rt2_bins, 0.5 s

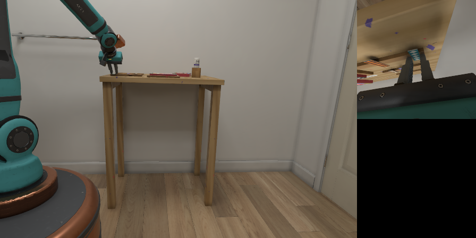R 698 -1 825, 64 22 -73, -32 95 0, 17. Camera -444 -681 869, 94 25 -23, 26 -96 3

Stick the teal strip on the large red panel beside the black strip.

0 131 124 144 128 127 116 222
